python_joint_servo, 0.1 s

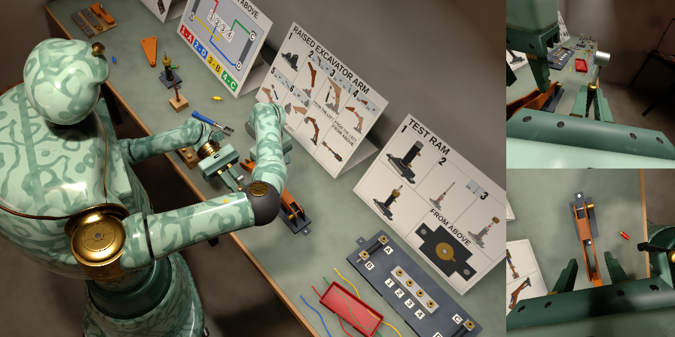R joints 92 6 -103 75 116 -103 -4, 501 -32 139, 5 -18 -98, -96 -28 1, 50. L joints 1 -2 -17 112 84 -76 140, 389 -53 149, 28 -94 -20, -96 -29 0, 14. Torso joints 377. Base. Camera 183 -677 1267, 20 50 -84, 93 -37 0
right.servo_j([1.599, 0.109, -1.792, 1.310, 2.020, -1.793, -0.074])
right.gripper.move(0.050)
left.servo_j([0.024, -0.038, -0.302, 1.960, 1.462, -1.325, 2.437])
left.gripper.move(0.014)
torso.move(0.377)
base.move(0.000, 0.000, 0.000)

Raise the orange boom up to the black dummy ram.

right.servo_j([1.597, 0.095, -1.790, 1.298, 2.018, -1.791, -0.073])
left.servo_j([0.024, -0.038, -0.302, 1.960, 1.463, -1.324, 2.436])
left.gripper.move(0.000)
